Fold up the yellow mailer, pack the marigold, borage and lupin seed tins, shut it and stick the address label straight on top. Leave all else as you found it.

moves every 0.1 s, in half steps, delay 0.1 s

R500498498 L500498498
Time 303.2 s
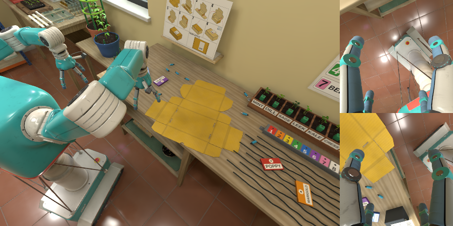C552 R469635378499600500405499532126t500427623i572500623m500572623r428500623e459571307 L375647419500600500595500468126t500573623i573500623m500427623r427500623e310611445

Li502500499r498500499
Li508500496r492500496
Li514500492r486500492
Li519500488r481500488
Li515500491r485500491
Li511500492r489500492
hold
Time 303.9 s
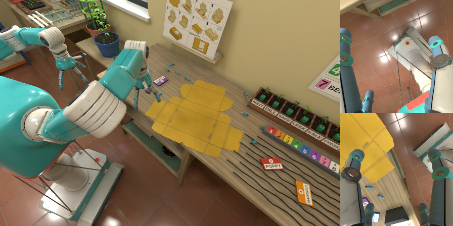C552 R469635378499600500405499532126t500427623i572500623m500572623r428500623e459571307 L375647419500600500595500468126t500573623i592500612m500427623r408500612e310611445

Li503500497r497500497
Lt500504498i501500499m500502500r499500499
Lt500497500i488500509m500505501r512500509
Lt500490503i483500511m500519505r517500511
Lt500470507i483500511m500519504r517500511
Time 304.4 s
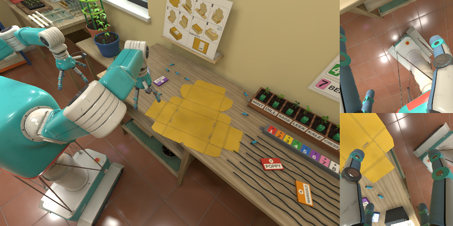C552 R469635378499600500405499532126t500427623i572500623m500572623r428500623e459571307 L375647419500600500595500468124t500570623i587500615m500433625r413500615e310611445

Lt500469506i482500509m500519504r518500509
Lt500469503i481500507m500520502r519500507
Lt500469498i481500506m500518501r519500506
Lt500470495i481500505m500518500r519500505
Lt500473493i481500503m500516499r519500503
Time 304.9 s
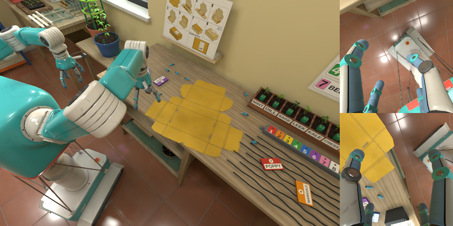C552 R469635378499600500405499532126t500427623i572500623m500572623r428500623e459571307 L375647419500600500595500468047t500522628i561500626m500462629r439500626e310611445

Lt500485496i481500502m500515499r519500502
Lt500493498i481500501m500514498r519500501
Li484500500m500514498r516500500
Li485500500m500514497r515500500
Li486500499m500513497r514500499
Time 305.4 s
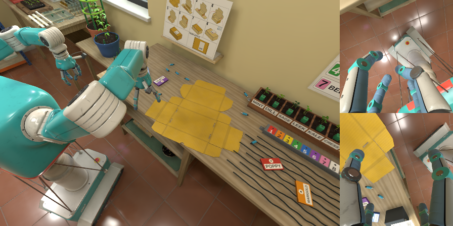C552 R469635378499600500405499532126t500427623i572500623m500572623r428500623e459571307 L375647419500600500595500468011t500507623i535500628m500482626r465500628e310611445

Li486500499m500511497r514500499
Li487500498r513500498
L498494498i487500498r513500498
Li487500497r513500497
Li487500497r513500497
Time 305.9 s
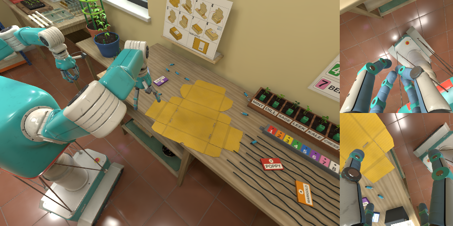C552 R469635378499600500405499532126t500427623i572500623m500572623r428500623e459571307 L375647419500600500595500468000t500507623i518500626m500493623r482500626e310611445

Li490500497r510500497
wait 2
Ri505500498r495500498
Ri512500494r488500494
Ri517500491r483500491
Ri513500493r487500493
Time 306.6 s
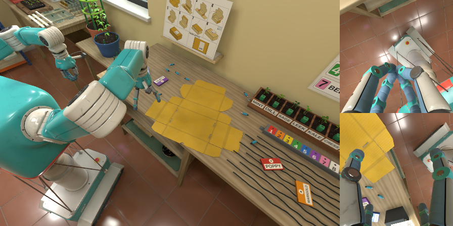C552 R469635378499600500405499532126t500427623i579500620m500572623r421500620e459571307 L375647419500600500595500468000t500507623i510500624m500493623r490500624e310610445

Ri511500492r489500492
hold
Ri506500495r494500495
Ri505500496r495500496
Rt500502500i493500505m500499499r507500505
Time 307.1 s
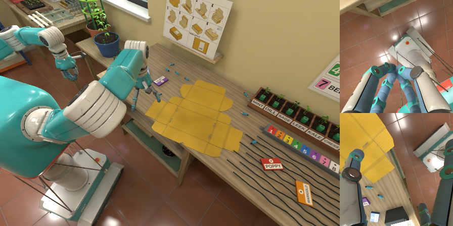C552 R469635378499600500405499532126t500427623i594500611m500572623r406500611e459571307 L375647419500600500595500468000t500507623i510500624m500493623r490500624e310610445

Rt500505501i483500511m500488503r517500511
Rt500525506i486500510m500481505r514500510
Rt500531506i482500509m500481504r518500509
Rt500531504i481500508m500481503r519500508
Rt500531499i481500507m500480501r519500507
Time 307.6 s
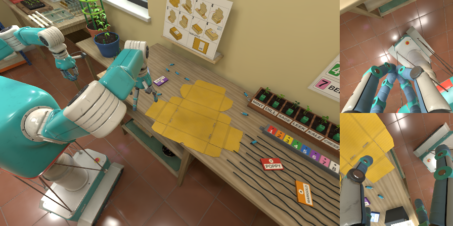C552 R469635378499600500405499532096t500448628i580500620m500557627r420500620e459571307 L375647419500600500595500468000t500507623i510500624m500493623r490500624e310610445

Rt500530495i481500505m500483500r519500505
Rt500529493i480500504m500484500r520500504
Ri480500503m500486500r520500503
Rt500508497i480500501m500487499r520500501
Rt500502500i480500500m500486499r520500500
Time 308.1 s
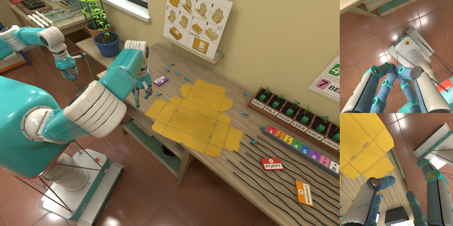C552 R469635378499600500405499532028t500491624i550500629m500533628r450500629e459571307 L375647419500600500595500468000t500507623i510500624m500493623r490500624e310610445

Ri481500498m500486498r519500498
Ri483500498m500487497r517500498
Ri484500497m500486496r516500497
Ri486500497m500489497r514500497
R498496498i486500497m500493498r514500497
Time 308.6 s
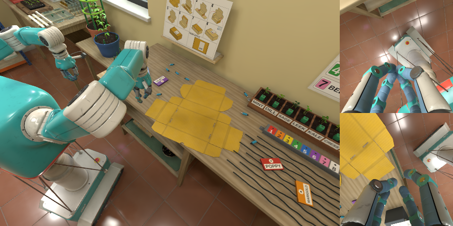C552 R469635378499600500405499532007t500493624i524500628m500514625r476500628e459571307 L375647419500600500595500468000t500507623i510500624m500493623r490500624e310610445

R498494498i487500497r513500497
hold
hold
L498498502
L491496516494496494500e473496513
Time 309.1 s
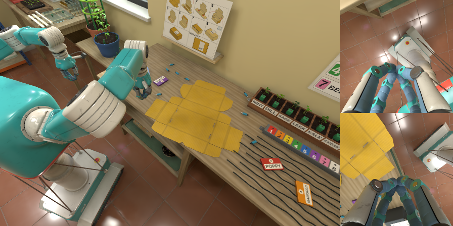C552 R469635378499600500405499532001t500493624i509500625m500507624r491500625e459571307 L375647419500600500595500468000t500507623i510500624m500493623r490500624e310610445

L480494535487492487500e445498525
L465490564475488481500e414516536
L456488584467482474500
L451488596461480470500
L449486598459480470500
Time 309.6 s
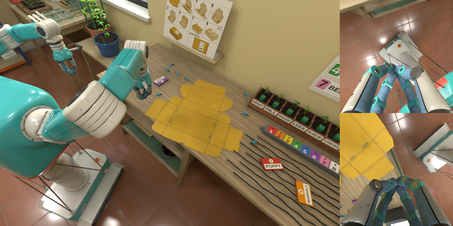C552 R469635378499600500405499532001t500493624i509500625m500507624r491500625e459571307 L368646432515598484596482479000t500507623i510500624m500493623r490500624e293614452

L449488598457482472500
L454490590459484476500
L465492570469488483500
L476492547480492489500
L487494521490496494500
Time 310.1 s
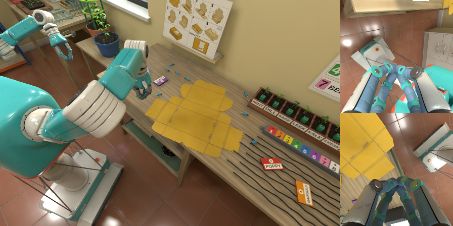C552 R469635378499600500405499532001t500493624i509500625m500507624r491500625e459571307 L356643456541580456590457505000t500507623i510500624m500493623r491500624e272626454

hold
hold
hold
hold
hold
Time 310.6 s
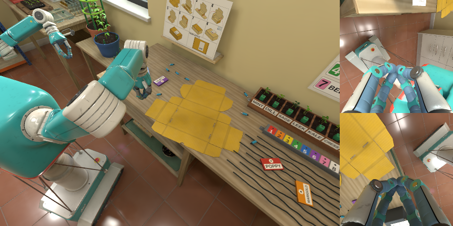C552 R469635378499600500405499532001t500493624i509500625m500507624r491500625e459571307 L355642458544576453588454509000t500507623i509500624m500493623r491500624e270627454

R496500502502500502500 L500498498
R490502508506498506500
R481506517511496513500
R471508527517496519500e512514499
R458508536523496525500e514516499
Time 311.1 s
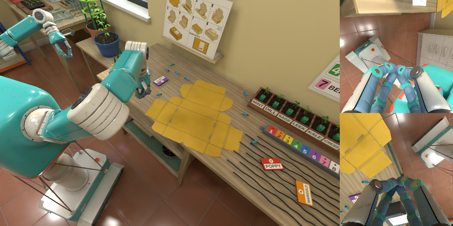C552 R465636382490599508405488529001t500493624i509500625m500507624r491500625e461574307 L355643458544577453589454509000t500507623i510500624m500493623r491500624e271627454

R448506546527496531500e520524499
R437502553532496536500e526532499
R429494561538498542500e528538501
R425482567540500548500e532542504
R423470572542502552500
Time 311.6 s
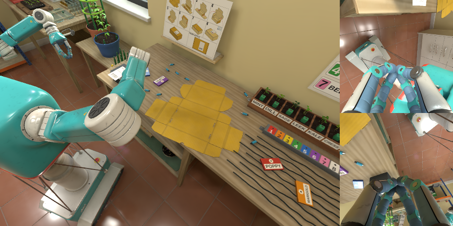C552 R446635398456582536417448517001t500493624i509500625m500507624r491500625e468583307 L355642458544577453589454509000t500507623i510500624m500493623r491500624e271627454

R424458575544506554500
R428448575541512558500
R434440575537518562500
R444438573531522562500
R457442572523526561500e530560541
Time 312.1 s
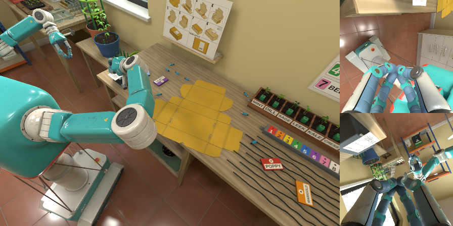C552 R428622417431537563453412501001t500493624i509500625m500507624r491500625e476594312 L355643458544577453589454509000t500507623i510500624m500493623r491500624e271627454

R465452568513530561500e524556551
R469468567501530558500e521556557
R469490563489530554500e517554565
R465510558476528547500e513552571
R456530550464524538500e506548576
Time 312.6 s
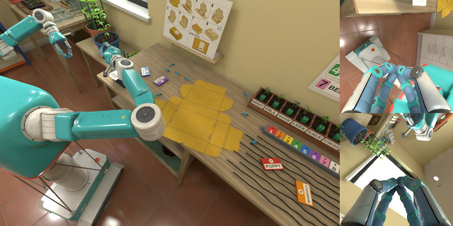C552 R419614436442502581505400506001t500493624i509500625m500507624r491500625e482610326 L355642458544577453589454509000t500507623i509500624m500493623r491500624e271627454

R444542539457520530500e500536582
R433552525449514522500e492524586
R426558509443508513500e486512585
R424558494442506503500e480496585
R425552478442502495500e474482583
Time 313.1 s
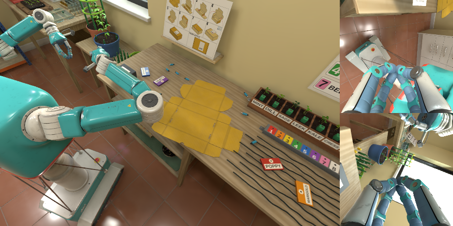C552 R402628444451530582528416547001t500493624i509500625m500507624r491500625e482618348 L355643458544577453589454509000t500507623i509500624m500493623r491500624e271628454

R430546465443500487500e468474583
R440542455445500479500e464466578
R452532446451498476500e465458568
R463524438455498472500e461454558 Le498498500
R475520437459498468500e457456554
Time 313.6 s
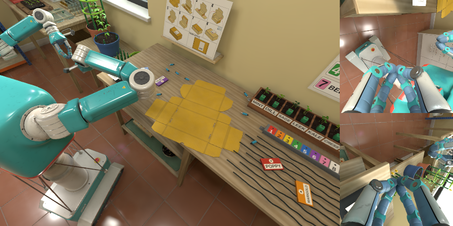C552 R386641431461573556516445582001t500493624i509500625m500507624r491500625e473611369 L355642458544577453589454509000t500507623i509500624m500493623r491500624e271627454

R485514439464498466500e460456546
R493508442470498467500e462458538
R501504444474496467500e463456530
R504500452477496469500e467466526
R506496460483498473500e471470521
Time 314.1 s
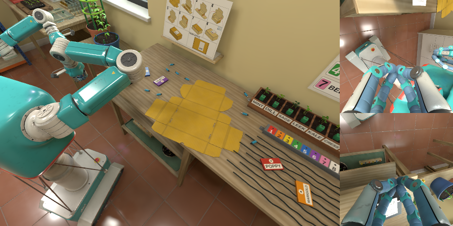C552 R385645415487594530500470595001t500493624i509500625m500507624r491500625e463599381 L355642458544577453589454509000t500507623i509500624m500493623r491500624e270627454

R507496468487498477500
R507494476491498484500
R505496484494500490500
hold
hold
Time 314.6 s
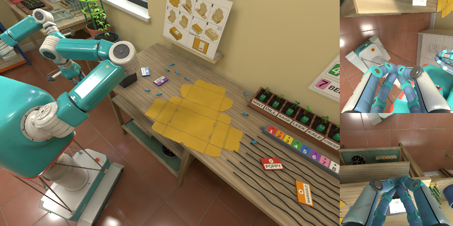C552 R387645408503598521495479598001t500493624i509500625m500507624r491500625e457593384 L355643458544577453589454509000t500507623i509500624m500493623r491500624e270627454

hold
R498496498 B500500499
B500500495
B500500489
B500500482
B500499476
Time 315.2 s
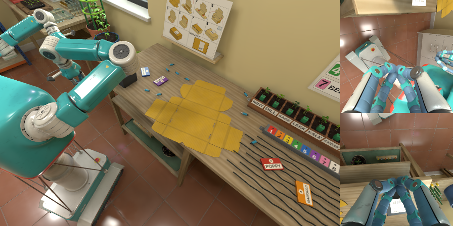C552 R387645408503598521496479598001t500493624i509500625m500507624r491500625e457593383 L356643458544577453589454508000t500507623i509500624m500493623r491500624e272627455

R500498498 B500498471
R502498498 L502498498 B500497467
B500496462
B500495457
B500493452
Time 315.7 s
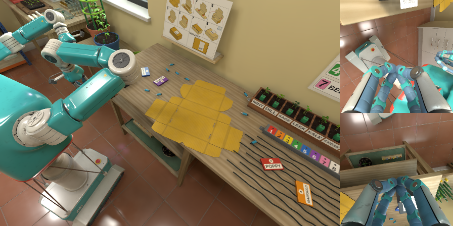C552 R394645402505598521507479597001t500493624i509500625m500507624r491500625e460593369 L368643456538577448589454498000t500507623i509500624m500493623r491500624e284627462

B500491449
B500490445
B499487442
B498485440
R500498498 B498483435
